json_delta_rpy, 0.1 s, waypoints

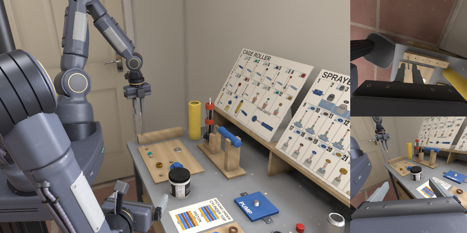R 348 -215 954, 25 93 -26, 97 -26 0, 110. L 279 355 961, 1 0 -100, 88 48 0, 18. Base. Camera 441 -776 1424, 0 92 -40, 100 -1 -3

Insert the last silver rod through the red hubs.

{"right": {"position": {"x": 0.7, "y": -0.4, "z": -0.3}}, "left": {"position": {"x": 0.2, "y": 0.4, "z": -0.2}, "rotation": {"roll": 0.3, "pitch": 0.5, "yaw": 0.1}}, "base": {"forward": 0.2, "left": 0.2, "turn_left": 0.0}}
